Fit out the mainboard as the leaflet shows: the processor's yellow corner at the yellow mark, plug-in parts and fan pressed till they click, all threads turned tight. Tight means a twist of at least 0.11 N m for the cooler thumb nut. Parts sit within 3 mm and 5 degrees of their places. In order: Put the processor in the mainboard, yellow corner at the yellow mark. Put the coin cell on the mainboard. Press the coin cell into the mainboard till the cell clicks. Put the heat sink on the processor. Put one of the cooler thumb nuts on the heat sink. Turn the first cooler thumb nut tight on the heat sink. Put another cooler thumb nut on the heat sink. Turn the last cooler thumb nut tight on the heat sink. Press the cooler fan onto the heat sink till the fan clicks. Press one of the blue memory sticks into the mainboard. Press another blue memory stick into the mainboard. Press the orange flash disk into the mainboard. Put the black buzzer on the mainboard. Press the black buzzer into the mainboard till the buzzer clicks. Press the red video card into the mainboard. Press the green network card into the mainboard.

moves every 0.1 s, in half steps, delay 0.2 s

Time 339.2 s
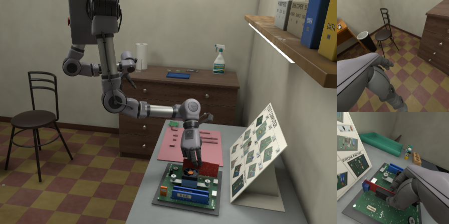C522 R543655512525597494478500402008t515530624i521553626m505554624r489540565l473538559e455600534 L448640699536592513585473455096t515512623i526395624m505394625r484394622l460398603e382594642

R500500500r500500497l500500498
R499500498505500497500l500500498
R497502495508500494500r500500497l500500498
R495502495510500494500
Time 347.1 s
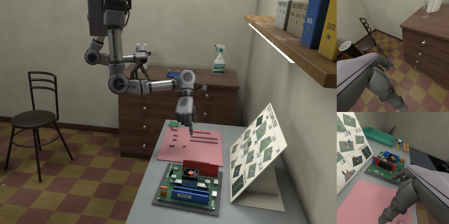C522 R538638564526596500466509406069t515488623i525600626m505543575r489540566l473538560e452598593 L469640764538592508579473444096t515512623i526395624m505394625r484394622l460398603e397594719

B514538489
B510529491
B507519494
B503509498
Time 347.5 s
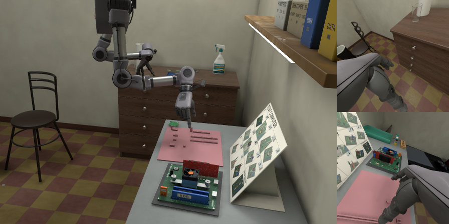C522 R538638580526596499462509408069t515488623i525600626m505543575r489540566l473538560e454598610 L477640782538592507576473441096t515512623i526395624m505394625r484394622l460398603e402594738

hold
hold
hold
hold
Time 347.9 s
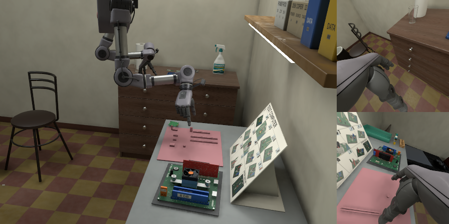C522 R538638582526596498462509408069t515488623i525600626m505543575r489540566l473538560e454598612 L478640785538592507576473441096t515512623i526395624m505394625r484394622l460398603e403594740

hold
hold
R504490507496488499500i500502499
R510478519490474498500t500504501i500499500
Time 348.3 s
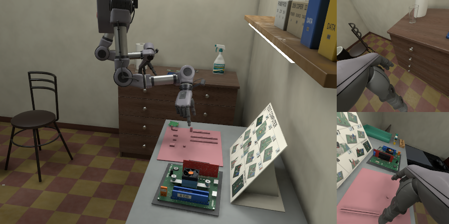C522 R538638582526596498462509408069t515488623i525600626m505543575r489540566l473538560e454598612 L478640785538592507576473441096t515512623i526395624m505394625r484394622l460398603e403594740

R516464533483454496500t500507501i499496499
R522452543477438494500t500510501i499494499
R522448551472426495500t500510500
R518450552472424495500t500511500i499494499
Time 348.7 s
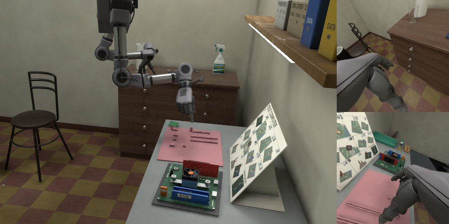C522 R541632587529596497484501401061t515494624i525595627m505543575r489540566l473538560e449599617 L478640785538592507576473441096t515512623i526395624m505394625r484394622l460398603e403594740

R510460550472426495500t500511500
R504466550470426495500t500505500i500495500
R493480552468428496500t500501500i500499500
R486488556466426496500t501512500i499486500m500500498r500500499l500500499
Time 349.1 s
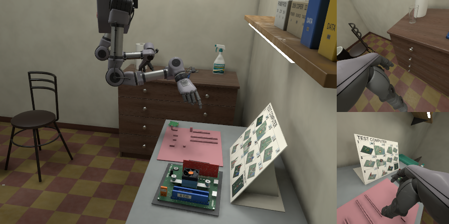C522 R544623597533594494536481409044t515507624i524588625m505543575r489540566l473538560e437599623 L478640785538592507576473441096t515512623i526395624m505394625r484394622l460398603e403594740

R480496557466426498500t500501500i500499500m500500499r500500501l500499500
R476500556466426498500t500505500i499494500r500500501
R475502551468428498500t499496500i500504500m500500501r500500501
R474504553466426498500
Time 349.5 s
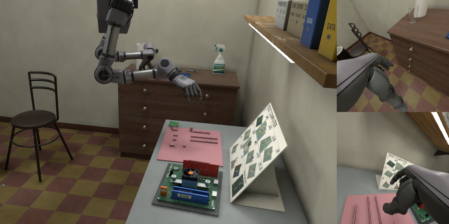C522 R542620608539592489575462445035t515512625i524581626m505544573r489540566l473537559e422596625 L478640785538592507576473441096t515512623i526395624m505394625r484394622l460398603e403594740

R472512555466428498500t500497500l500501500
R467522556468430498500
R460540554465432499500
R452558552463432501500
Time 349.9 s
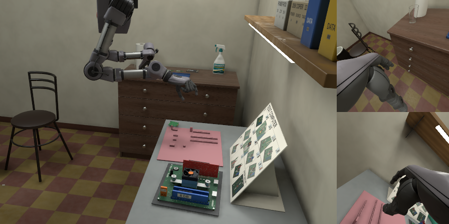C522 R537621619545588487589454499039t515509625i524584626m505544574r489540566l473537560e411592624 L478640785538592507576473441096t515512623i526395624m505394625r484394622l460398603e403594740

R443580554463434501500
R437596554462434503500
R431606553462438503500
R433610551464438503500
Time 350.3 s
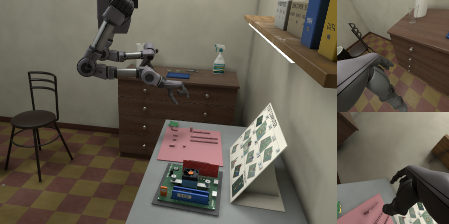C522 R527634630551585486577461550039t515509625i524584626m505544574r489540566l473538560e404588625 L478640785538592507576473441096t515512623i526395624m505394625r484394622l460398603e403594740

R451602539472450503500
R477584525481464501500
R493550513491482502500
R497520505
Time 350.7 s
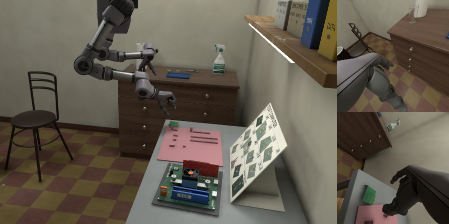C522 R516655639556582486552479583039t515509625i524584626m505544574r489540566l473538560e404588625 L478640785538592507576473441096t515512623i526395624m505394625r484394622l460398603e403594740

R498504501500498502500
hold
hold
hold
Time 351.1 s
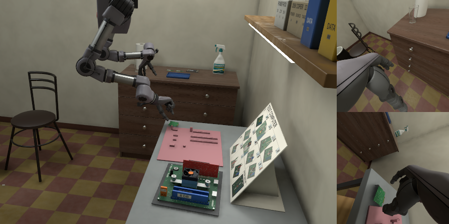C522 R515659640556582486548482586039t515509625i524584626m505544574r489540566l473538560e405588625 L478640785538592507576473441096t515512623i526395624m505394625r484394622l460398603e403594740

hold
hold
R498500500
hold
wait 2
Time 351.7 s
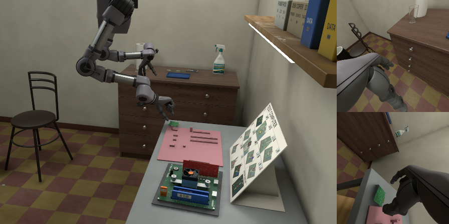C522 R515659640556582487548482586039t515509625i524584626m505544574r489540566l473538560e405588625 L478640785538592507576473441096t515512623i526395624m505394625r484394622l460398603e403594740

R504506499t500501500i500499500
R511512499t500502500i500498500
R519522499t500506500i499494500m500500498r500500498l500500499
R525528500500502498500t500502500i500498500m500500501r500500499l500499500
R520530501t500503500i500496500m500500499
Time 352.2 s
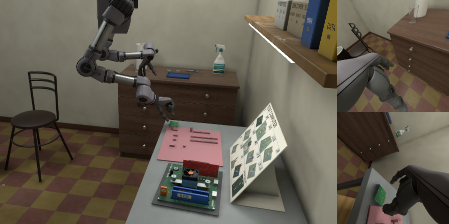C522 R517661640556582487548481586038t515510625i524582626m505544574r489540566l473538560e408590625 L478640785538592507576473441096t515512623i526395624m505394625r484394622l460398603e403594740

R512526501t500499500i500502500m500500501r500500501
R504522501
R500518500i500502500l500501500
R500512500
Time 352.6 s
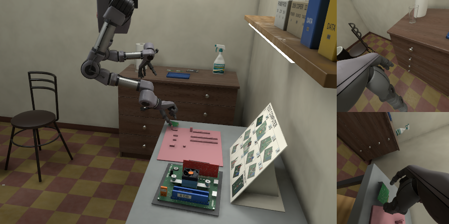C522 R520666640556581486548481585034t515513625i523580626m505544574r489540566l473537560e412592625 L478640785538592507576473441096t515512623i526395624m505394625r484394622l460398603e403594740

R500506500
R498504500
R500504500t501499500
R501504504
R504502509t502498500
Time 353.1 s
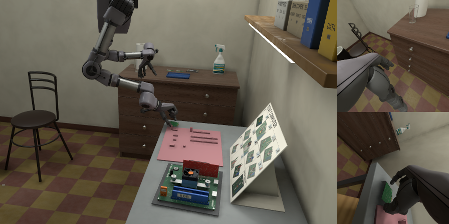C522 R520668640556581486548481585034t514513624i524581626m505544574r489540566l473538560e412592625 L478640785538592507576473441096t515512623i526395624m505394625r484394622l460398603e403594740

R506502516
R508504518
R505504514t503501500
hold
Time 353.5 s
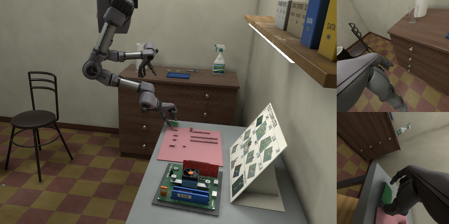C522 R521668642556581486548481585037t513510624i524581626m505544574r489540566l473538560e413593628 L478640785538592507576473441096t515512623i526395624m505394625r484394622l460398603e403594740

R498500500500500500500t500501500
R497502497t499501500
R496504499
R497508497
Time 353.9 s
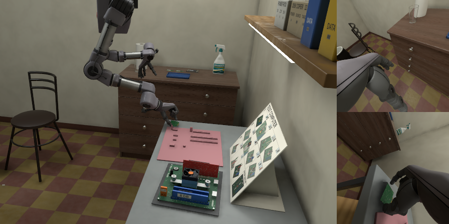C522 R521669643556581486548481585036t516511624i524581626m505544574r489540566l473538560e413593628 L478640785538592507576473441096t515512623i526395624m505394625r484394622l460398603e403594740

hold
hold
hold
R500504502500508500500
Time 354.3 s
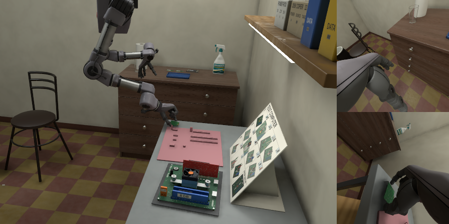C522 R521670642556581486548481585035t514512624i524581626m505544574r489540566l473538560e413593628 L478640785538592507576473441096t515512623i526395624m505394625r484394622l460398603e403594740

R500506502500514500500t501499501
Rt502499501
Rt503499501
Rt504499500
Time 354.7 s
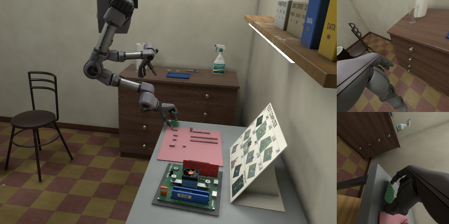C522 R521670643555581482554482582035t512512624i524581626m505544574r489540566l473538560e413593632 L478640785538592507576473441096t515512623i526395624m505394625r484394622l460398603e403594740

R498504501502502500500t504498500
Rt505497500
R498504501
Rt506497500
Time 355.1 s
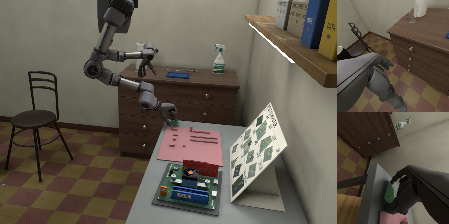C522 R521670642555581482554482582035t513513624i524581626m505544574r489540566l473538560e413593632 L478640785538592507576473441096t515512623i526395624m505394625r484394622l460398603e403594740

R499504504
R499504506t506497500
hold
hold
R497506503t506499501
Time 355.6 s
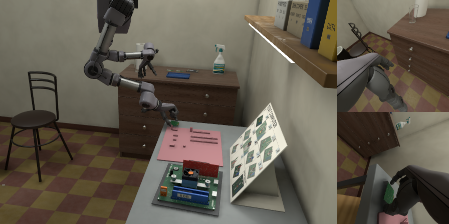C522 R521670643555581482554482582037t514510624i524581626m505544574r489540566l473538560e413593633 L478640785538592507576473441096t515512623i526395624m505394625r484394622l460398603e403594740

hold
Rt504502501i500498500
R496504499t502504500i500495500
R497502495t501504500
Ri499495500
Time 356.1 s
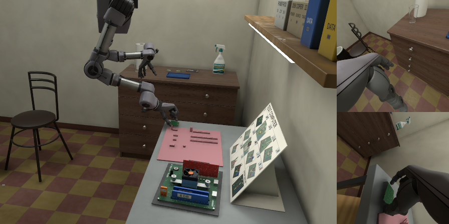C522 R521670643555581481554482582036t514510625i523580626m505544574r489540566l473538560e413593633 L478640785538592507576473441096t515512623i526395624m505394625r484394622l460398603e403594740

Rt501504500i499494500
Rt501504500i499494500
Rt501504500i499494500
Rt502503500i500496499
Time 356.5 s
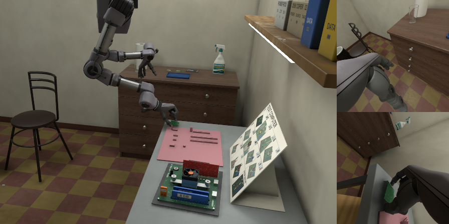C522 R521670642555582482554482582030t514514624i523573626m505544574r489540566l473538560e413593632 L478640785538592507576473441096t515512623i526395624m505394625r484394622l460398603e403594740

Rt502507499i500493498m500500498r500500498l500500498
Rt502511499i499490498m500500497r500500497
R502498500i499491498m500500497l500500497
R504492501t502512499i499490498m500500497r500500497
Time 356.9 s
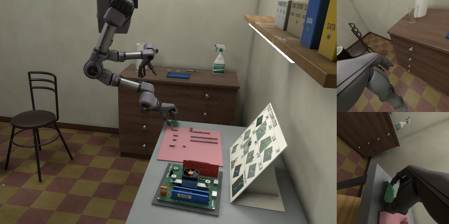C522 R521670642555582482554481582028t514514624i523571626m505544573r489540564l473538558e413593632 L478640785538592507576473441096t515512623i526395624m505394625r484394622l460398603e403594740

R504484499i499489498m500500497r500500497l500500498
R504480499m500500497l500500498
R507476498m500500497r500500497l500500498
R508472500t501510499i499491498m500500497l500500498
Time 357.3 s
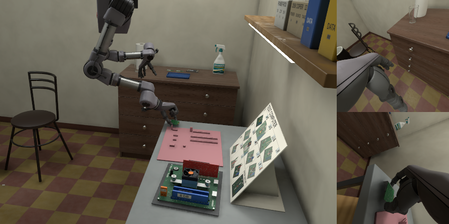C522 R522667642555582482554481582028t514515624i523571626m505544569r489540561l473538556e412593632 L478640785538592507576473441096t515512623i526395624m505394625r484394622l460398603e403594740

R504480499t501506500i499494499m500500497r500501497l500501498
Ri499495499m500501498r500501499
Rm500501500r500501500l500501500
Rm500500502r500500502
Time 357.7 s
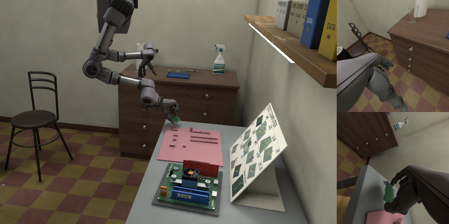C522 R523664642555582482554481582029t514514625i523571626m505544565r488541558l473539553e412592632 L478640785538592507576473441096t515512623i526395624m505394625r484394622l460398603e403594740

R502498499l500500501
R508490492510504502500
R517478480521508505500
R531460460539516510500
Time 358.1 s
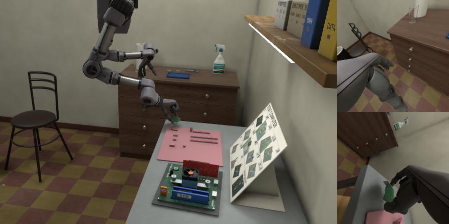C522 R523663642554582484555480581028t514514625i523572626m505544567r488541560l473539554e412593631 L478640785538592507576473441096t515512623i526395624m505394625r484394622l460398603e403594740

R540448446554524516500
R547448437561528521500t501506499
R549458436562530526500t501507499i499493498
R549476436559530529500t501508499i499492498m500500499r500501499l500500499
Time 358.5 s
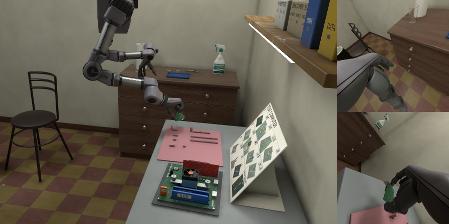C522 R530654632545589506569462561028t514515625i523572626m505544567r488541560l473539554e417591610 L478640785538592507576473441096t515512623i526395624m505394625r484394622l460398603e403594740

R549488436560532532500i499493498
R549498438556532533500t501509499i499493499
R549502436557532535500t501510499i499492499m500500498r500500499l500501499
R547506436555530536500i499490498m500501498r500500498
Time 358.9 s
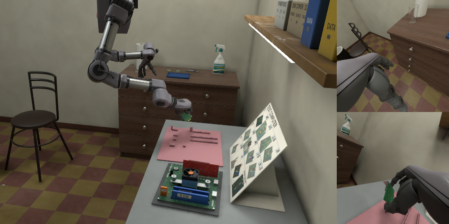C522 R540651620530589536588460526028t514515624i523572625m505544566r488542559l473539553e430586591 L478640785538592507576473441096t515512623i526395624m505394625r484394622l460398603e403594740

R548510434554528540500t502511499i499489498m500501498r500501498l500501498
R549516436553526542500t502509499i499490498m500501498r500501498
R551520438551524544500t502511499
R546528441547522545500i499489498
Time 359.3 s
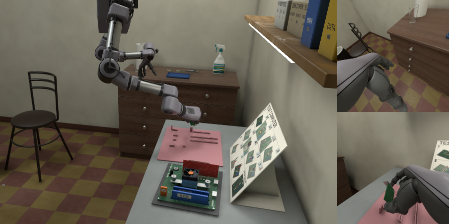C522 R549652608517575564598482495028t513515624i523571626m505545564r488543557l472540551e445583583 L478640785538592507576473441096t515512623i526395624m505394625r484394622l460398603e403594740

R537534450539518541500
R522538468524512527500
R510536486509504513500
R500526498501500504500
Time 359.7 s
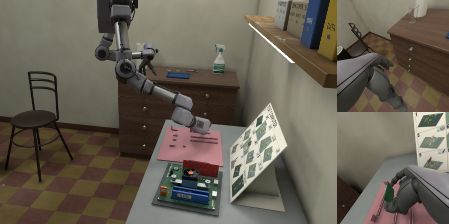C522 R557657599508557582598512482028t513515624i523571626m505545563r488543556l472540551e464584586 L478640785538592507576473441096t515512623i526395624m505394625r484394622l460398603e403594740

Rt502508499i500492498
Rt502505500i500495499m500499501r500499501l500500501
Rm500499503r500499502l500499502
Rr500499503
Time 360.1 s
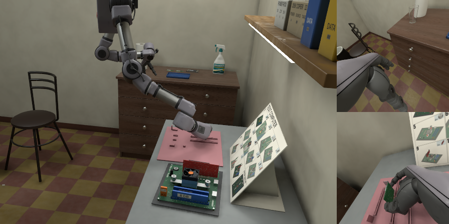C522 R557661599507557582597514482029t514515624i523572626m505545563r488543556l472540551e468584588 L478640785538592507576473441096t515512623i526395624m505394625r484394622l460398603e403594740

R498504500500502500500m500500503l500499502
R498508500502504500500t501507499
R498512500502504500500t500508499i499493498
R500512500t500509499i499492498m500500499
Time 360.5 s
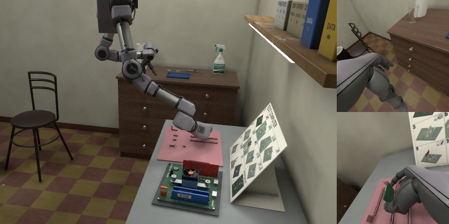C522 R556662599508557582597514481029t514514625i523572626m505544567r488542559l473539554e468585588 L478640785538592507576473441096t515512623i526395624m505394625r484394622l460398603e403594740

R500510500500502500500t501509499i500491498m500500498r500500499l500501499
R500508500t502510499i499490498m500500497r500501498l500501498
Rt502511499i499489498
Rm500501498r500501498l500501498
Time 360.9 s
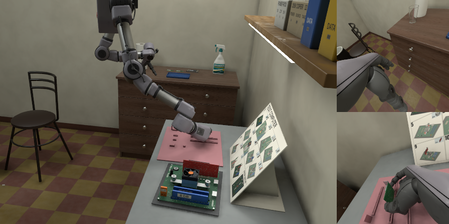C522 R557663599509556582597514479028t513515624i523572626m505544565r488542558l472540553e469585589 L478640785538592507576473441096t515512623i526395624m505394625r484394622l460398603e403594740

hold
hold
R500502502
hold
hold
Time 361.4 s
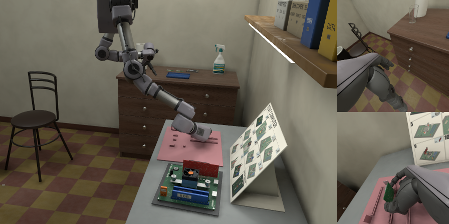C522 R557663598509556582597514479028t514515624i523571626m505545563r488543556l472541551e469585589 L478640785538592507576473441096t515512623i526395624m505394625r484394622l460398603e403594740

R500504502
hold
hold
R498504501
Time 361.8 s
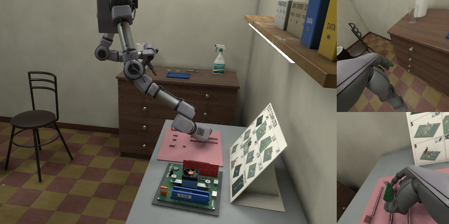C522 R557664599509556582597514479029t514515624i523571626m505545563r488543556l472541551e470585589 L478640785538592507576473441096t515512623i526395624m505394625r484394622l460398603e403594740

hold
hold
R498500501
R498496501
R498496501
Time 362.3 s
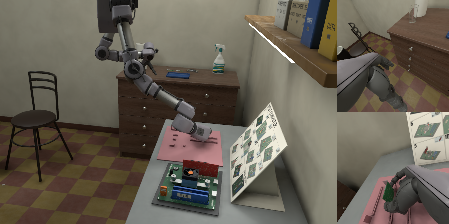C522 R557664599509556582597514479029t514515624i523571626m505545563r488543556l472541551e470585589 L478640785538592507576473441096t515512623i526395624m505394625r484394622l460398603e403594740

R500496502t501510499i500491498r500500499
Rt501506499i500494499r500499500
Ri500495499m500499502r500499502l500499502
R500498500t501505500m500499503r500499503
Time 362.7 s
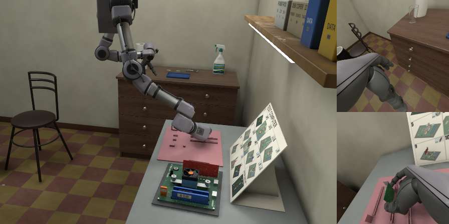C522 R557663599509556582597515479029t513515624i523571626m505545563r488543556l472541551e468585589 L478640785538592507576473441096t515512623i526395624m505394625r484394622l460398603e403594740

Rt501507500l500499502
Rt501508500i499493499
Rt501510499i499491498m500500499
R500502500i499490498m500500498r500501498l500500499
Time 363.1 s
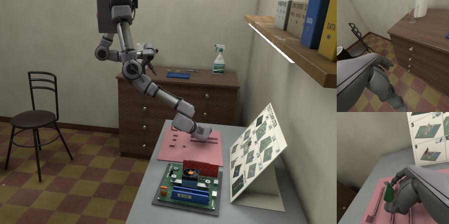C522 R557663599509556582597514479028t513515624i523572626m505544566r488542559l472539553e468585589 L478640785538592507576473441096t515512623i526395624m505394625r484394622l460398603e403594740

Rt502509499
R502504500t502505500i500494499r500500499
R502506500m500500501r500499501l500500501
R500506502m500500502r500499502
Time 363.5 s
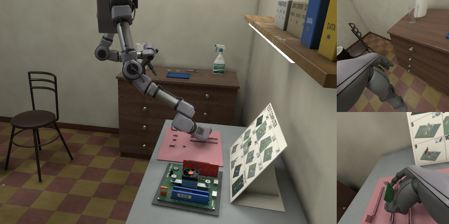C522 R557663599509556582597515479028t513515624i523572626m505544564r488543557l472539552e469585589 L478640785538592507576473441096t515512623i526395624m505394625r484394622l460398603e403594740

R498506501m500500503
R498504500t501508499i499493499
Rt501509499m500500499
Rt501510499i499491498r500500499l500500499
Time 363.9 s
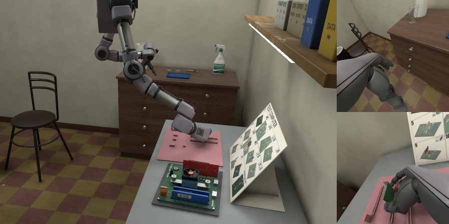C522 R557664599509556582597515479029t514514625i523572626m505544567r488542559l472539553e470585590 L478640785538592507576473441096t515512623i526395624m505394625r484394622l460398603e403594740

Rt501506500i500494499
Rt501505500m500500501r500500501l500499500
R502502500l500500501
Ri500495499m500500502
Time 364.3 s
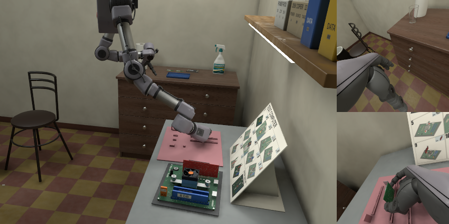C522 R557664599509556582597515479029t513514625i523572626m505544565r488542558l472539553e470585590 L478640785538592507576473441096t515512623i526395624m505394625r484394622l460398603e403594740

R500502500l500500501
hold
hold
Rt501507499
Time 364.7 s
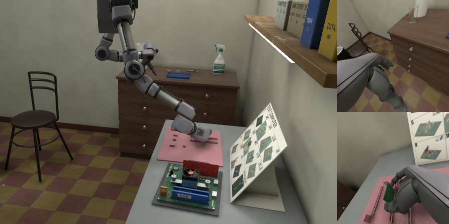C522 R557665599509556582597514479029t513514625i523572626m505544567r488542560l473539554e470585590 L478640785538592507576473441096t515512623i526395624m505394625r484394622l460398603e403594740

Rt501505499
Rt500502500i500498500
Rt500499500i500501500
hold
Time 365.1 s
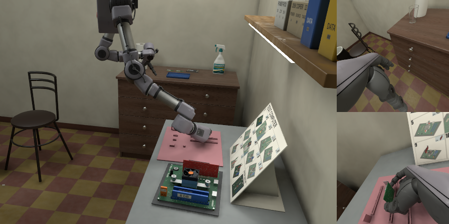C522 R557665599509556582597514479029t513514624i523572626m505544567r488542560l473539554e470585590 L478640785538592507576473441096t515512623i526395624m505394625r484394622l460398603e403594740

Rt500499500i500501500
Rt500499500i500501500
Rt500497500i500503500
Rt501494500i501508500m500500502r500499502l500499502
Rt501495500i501508500m500499504r500499504l500499503
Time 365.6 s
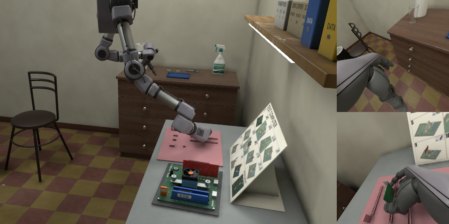C522 R557665599509556582597514479032t513512625i523574626m505544567r488542560l473539554e470585590 L478640785538592507576473441096t515512623i526395624m505394625r484394622l460398603e403594740

Rt501499500m500499505r500499505l500499504
R500498500t501502500m500500504
R500486500m500500503r500500502l500500502
R500470498r500500501
